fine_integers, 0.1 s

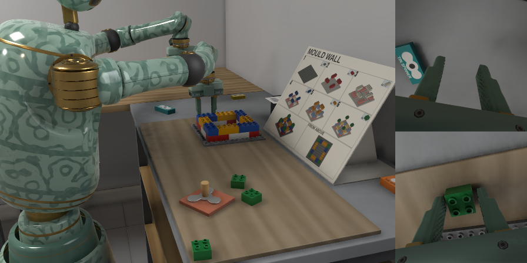R 559 114 28, 0 -1 -100, 100 -8 0, 41. L 561 366 115, 0 -1 -100, 99 -14 1, 41. Base. Camera 63 -1149 459, 32 88 -34, 93 -35 -3
55865,11392,2809,23041,21298,-86,4146,56066,36630,11504,23605,20593,-34,4147,0,0,0

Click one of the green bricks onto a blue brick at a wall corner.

55843,11469,2841,23046,21296,-83,146,56078,36642,11489,23607,20595,-33,4147,-16,1,0
